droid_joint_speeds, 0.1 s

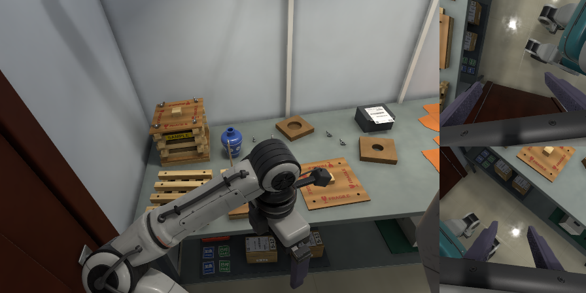R joints 112 51 -59 133 -63 99 -130, 305 -135 273, 30 25 -92, 64 -76 1, 60. L joints 141 59 -92 120 136 -111 12, 269 240 296, 0 0 -100, -85 -53 0, 128. Torso joints 272. Base. Camera -12 250 846, 73 17 -66, 11 -98 -14

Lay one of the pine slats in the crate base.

[0.01, 0.01, 0.01, 0.02, 0.02, 0.00, 0.01, 0.53, 0.02, 0.00, 0.01, 0.01, 0.02, 0.00, 0.02, 0.00, 0.000, 0.122, -0.001, 0.12]
